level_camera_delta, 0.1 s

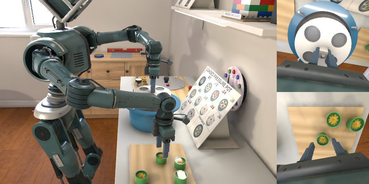R 102 566 751, -1 100 0, 28 0 -96, 58. L 79 440 1088, 0 100 0, 3 0 -100, 24. Base. Camera 635, 1 39 92, 100 -1 0

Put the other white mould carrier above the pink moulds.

R500500500 L499518500500500500477 B500500500
